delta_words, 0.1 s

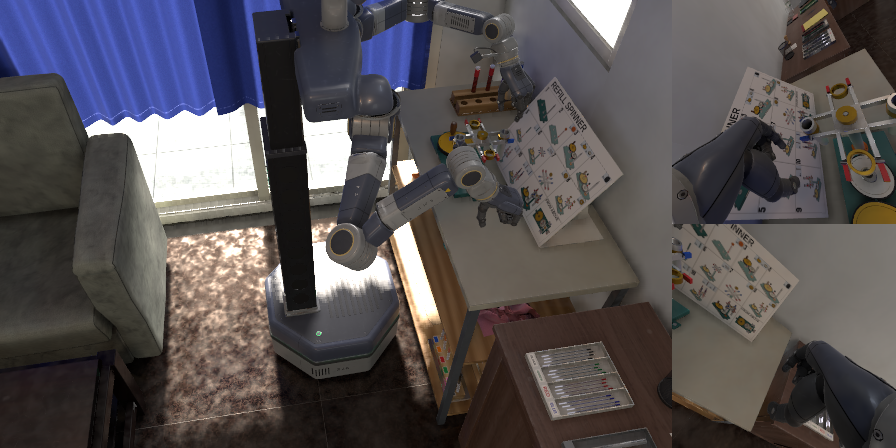R 364 1025 905, 0 100 1, 99 0 17, 33, tips 15 14 124, 15 79 125, 7 44 74, -10 40 66, -22 40 60. L 485 1044 1338, 1 100 0, -55 1 83, 30, tips 15 -16 124, 15 -78 126, 6 -44 74, -10 -40 66, -21 -40 59. Base. Camera 2069, -1 75 66, 100 2 0

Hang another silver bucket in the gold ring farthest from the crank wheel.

R left 1 down 2 near 1 tipaway 0t500500500i500499500m500500500r500500499l500500500 L right 14 down 14 away 49 ccw 4t500500500m500500500r500500500l499500499 B500500500
